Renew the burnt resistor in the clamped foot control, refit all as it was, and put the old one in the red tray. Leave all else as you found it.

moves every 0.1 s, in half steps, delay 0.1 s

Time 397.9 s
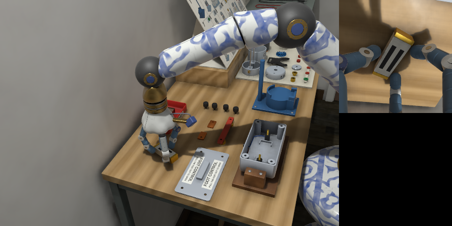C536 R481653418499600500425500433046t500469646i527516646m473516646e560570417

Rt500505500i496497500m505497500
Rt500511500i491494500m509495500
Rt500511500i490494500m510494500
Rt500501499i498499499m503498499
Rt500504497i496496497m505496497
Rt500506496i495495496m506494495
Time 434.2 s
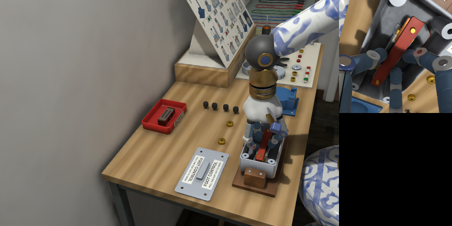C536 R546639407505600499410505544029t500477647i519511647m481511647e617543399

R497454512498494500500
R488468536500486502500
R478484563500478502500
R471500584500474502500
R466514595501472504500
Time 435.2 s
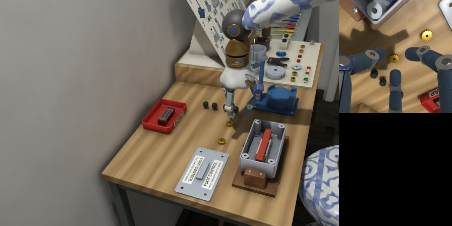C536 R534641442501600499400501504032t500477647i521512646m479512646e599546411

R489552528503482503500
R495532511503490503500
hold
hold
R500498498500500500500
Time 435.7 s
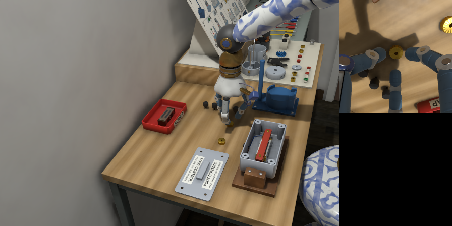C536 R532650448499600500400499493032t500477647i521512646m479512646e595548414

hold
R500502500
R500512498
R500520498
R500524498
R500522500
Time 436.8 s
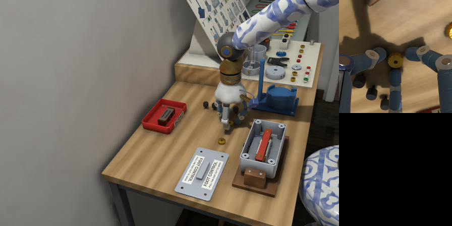C536 R532655448499600500400499493030t500477647i520512646m480512646e593549415

Rt500505500
Rt500505500i496498500m504498500
Rt500501499m502499499
Rt500504498i494497497m506497497
Rt500507496i490494494m510494494
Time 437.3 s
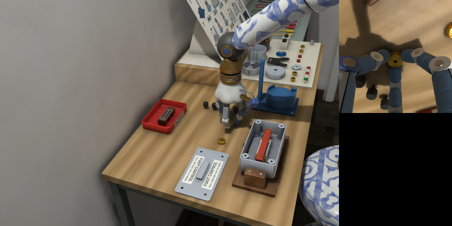C536 R532655448499600500400499493019t500482646i515508647m485509647e593549415

hold
R500498500i491495495m509495495
R500496500
R500492500
R500488500
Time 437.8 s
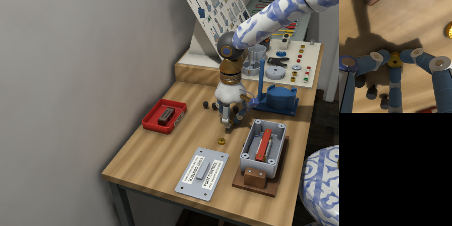C536 R532654448499600500400499493017t500483646i514508646m486508646e593548415

R500484500
R500482500
R500484500
hold
hold
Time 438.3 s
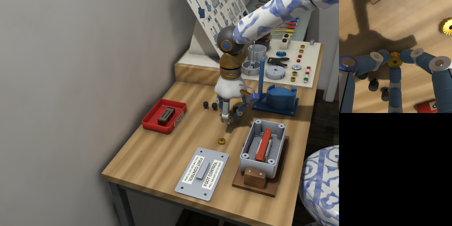C536 R532651448499600500400499493017t500483646i514508646m486508646e595548414

hold
R503484497500474500500
R506468493500448500500
R512458484500428500500
R515458477500416500500
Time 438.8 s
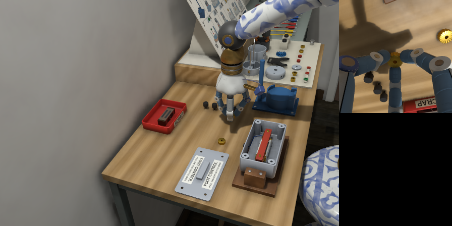C536 R534645446499600500409499459017t500483646i514508646m486508646e599546412

R521460470500410500500
R524464465500408500500
R527468461500408500500
R528472459500408498500
R530474458500408498500
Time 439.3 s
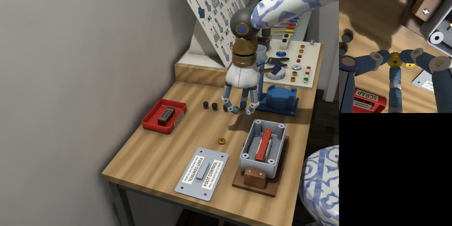C536 R540635436499600501473500404017t500483646i514508646m486508646e610544405

R530478458498408500500
R531480456498408500500
R531484456500408500500
R533488454500408498500i491496496m509496496
R530492458500412498500
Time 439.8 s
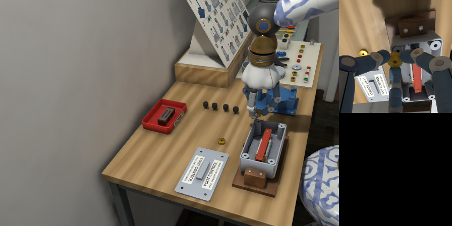C536 R549630423499600500557501418017t500483646i514508646m486508646e623543397

R524500466498426500500
R518508475498444500500
R509506488500470500500
R501502496500490500500
hold
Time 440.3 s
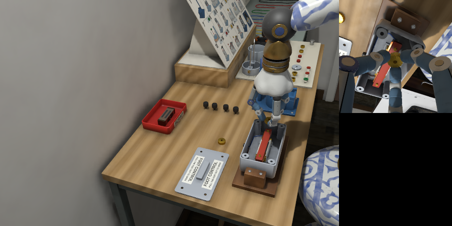C536 R553631417499600500586501450017t500483646i514508646m486508646e628544396

hold
hold
R500500500500500500500
R500500500500496500500
R500498500500492500500e505500513
R500498500500492500500e506500520
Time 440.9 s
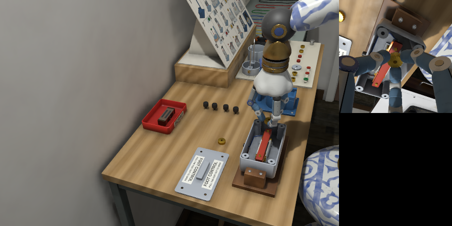C536 R553631417499600500588501452017t500483646i514508646m486508646e628544397

hold
R500500500500498500500
hold
hold
R500514500
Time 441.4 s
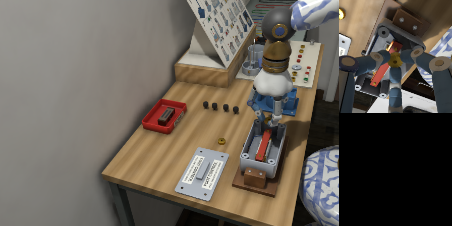C536 R553631417499600500589501454017t500483646i514508646m486508646e628544399

R502528500
R502526500
R500520500
R500516500
R500514500
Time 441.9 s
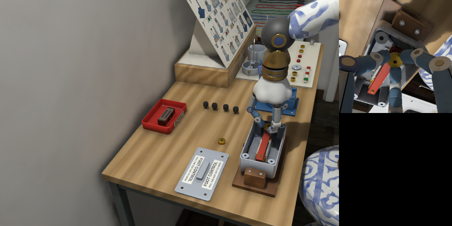C536 R553638417499600500589501454017t500483646i514508646m486508646e626544399

hold
R500502500
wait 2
Rt500507497i489496495m511496495
R498500500500504500500t500508497i488495494m512495494
R498500500500530500500
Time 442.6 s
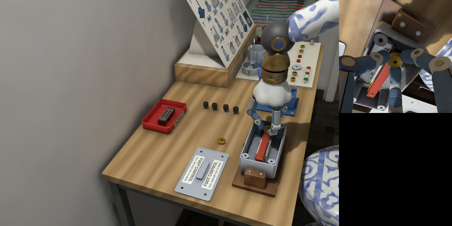C536 R553639417499600500588501453017t500483646i514508646m486509646e625544399

R500500500500562500500i487494493
R500500500500586500500m511493494
R500500500500600500500
R500500500500606500500
R500500500500606500500
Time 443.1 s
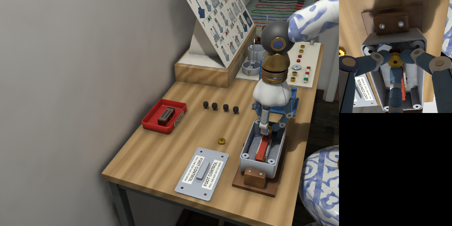C536 R553639417499600500527500404017t500483646i514508646m486509646e625544398

R500500500500606500500
R500500500500606500500
R500500500498606500500
R500500500498606500500
R500500500500606500500
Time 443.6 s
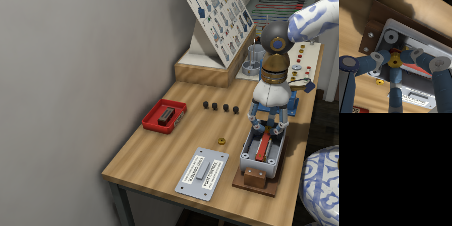C536 R553639417499600500433499426017t500483646i514508646m486508646e625544396

R500500500500604500500
R500500500500606500500
R500500500500606500500
R500500500498606500500
R500500500498606500500t500508496i488495494
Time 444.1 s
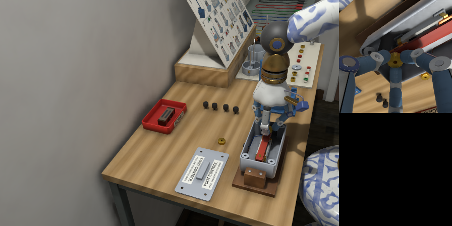C536 R553639417499600500402499517017t500483646i514508646m486509646e624544395

R500500500500606500500
R500500500500604500500
R500500500500604500500
R500500500500606500500
R500500500500606500500
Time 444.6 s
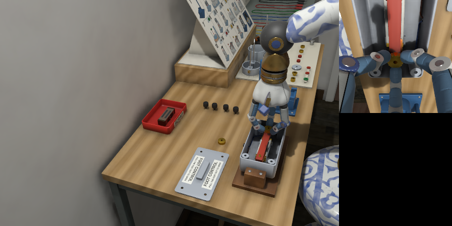C536 R553639417499600500462500593016t500484646i514508646m486509646e623544393

R500500500500606500500e496502483
R500500500500606500500
R500500500500606500500
R500500500500606500500
R500500500500606500500
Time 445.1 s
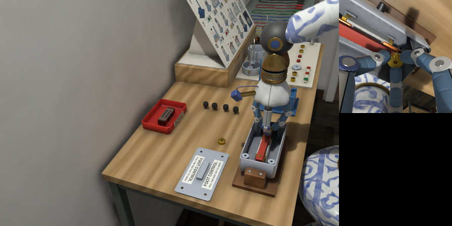C536 R553639417499600500558500581017t500484646i514508646m486509646e622544389

R500500500500606500500
R500498500500604500500
R500498500500594500500
R500500500500574500500
R500500500500544500500
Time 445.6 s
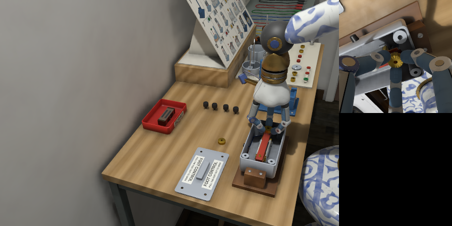C536 R553639418499600500600501505017t500484646i514508646m486509646e621545386

hold
hold
hold
Rt500504498i493498497m506497497
R500498500500494500500t500499500i499500500m501500500
R500496500500466500500i501500500m499500500
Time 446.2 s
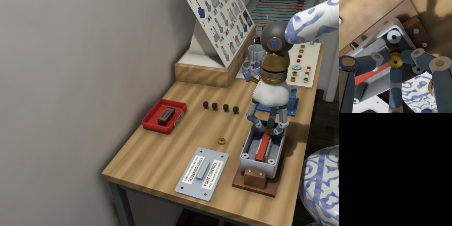C536 R553639417499600500600501500018t500483646i514509646m486509646e621545386

R500494500500434500500t500499500i501501500m499501500
R500492500500410500500
R500492500500394500500
R500496500500388500500i501500500m499500500
R500500500500386500500t500499500
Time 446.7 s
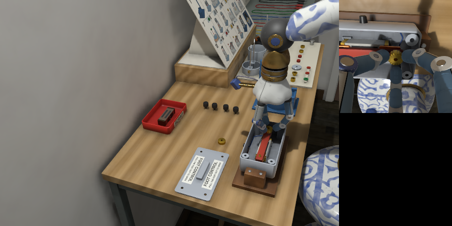C536 R553637417499600500565500576020t500482646i516510646m484510646e623544389

R500500500500386500500i502500500m498500500
R500500500500386500500t500498501
R500500500500386500500
R500500500500386500500
R500500500500386500500
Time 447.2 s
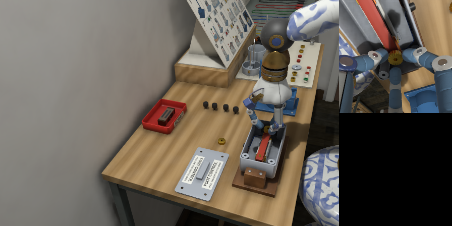C536 R553637417499600500463500593024t500480647i517510646m483510646e624544392

R500500500500388500500
R500500500500388500500
R500500500500386500500
R500500500500386500500
R500500500500386500500
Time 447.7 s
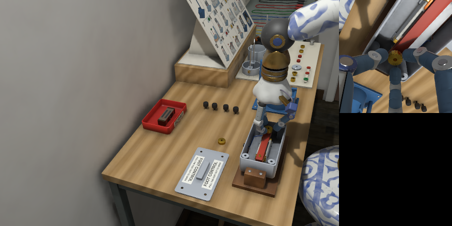C536 R553637417499600500401499511024t500480647i517510646m483510646e625544395

R500498500500386500500
R500498502500386500500
R500500502500386500500
R500500500502386500500
R500500498502386500500
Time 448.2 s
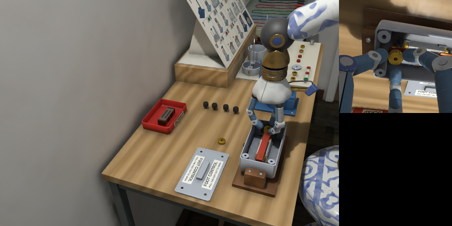C536 R552637418499600500445499417024t500480647i517510646m483510646e626544397

R502500500500386500500
R500500500500386500500
R500500500500386500500
R500500500500386500500
R500502500500388500500
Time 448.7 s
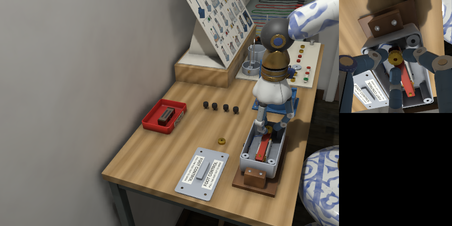C536 R553637417499600499548500412024t500480647i517510646m483510646e626544399

R500506500500400502500
R500508500500418502500
R500504500500454500500
R500500500502486500500
hold
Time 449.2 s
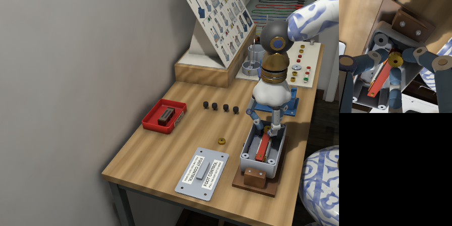C536 R553638417499600500589501454024t500480647i517510646m483510646e626544401

R500500500500500500500
hold
hold
R500498500t500503500i498499500m502499500
Rt500506500i496498500m504498500
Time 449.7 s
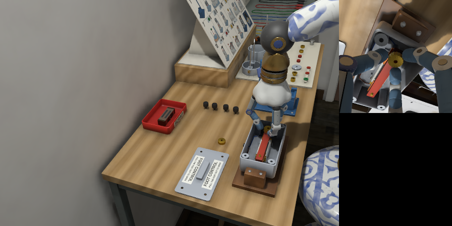C536 R553638417499600500589501455023t500480647i517510646m483510646e626544401

hold
R500500500500506500500t500501500i500501500m504498500
R500500500500532500500t500505497i494496497m505497497
R502500500500562500500t500510495i488493494m511493494
R502500500500586500500i488493493
